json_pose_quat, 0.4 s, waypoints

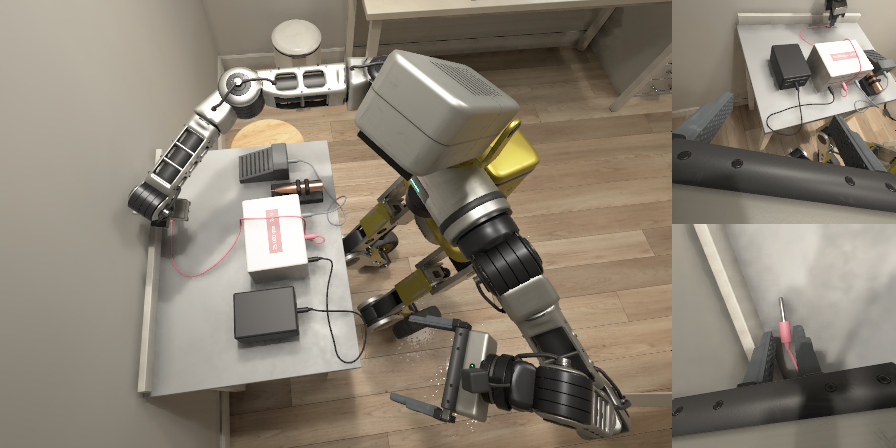R 588 -272 38, 2 -39 -92, -88 43 -21, 22. L 271 284 279, 57 -55 -61, -68 -73 2, 110. Base. Camera 417 280 903, -20 -37 -91, -91 42 3
{"right": {"position": [0.588, -0.272, 0.038], "rotation": [0.093, 0.505, -0.839, 0.178], "gripper": 0.022}, "left": {"position": [0.271, 0.284, 0.279], "rotation": [0.171, 0.837, -0.326, 0.405], "gripper": 0.110}, "base": [0.000, 0.000, 0.000]}

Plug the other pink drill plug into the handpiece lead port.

{"right": {"position": [0.590, -0.274, 0.029], "rotation": [0.092, 0.506, -0.839, 0.177]}, "base": [-0.001, 0.000, 0.000]}
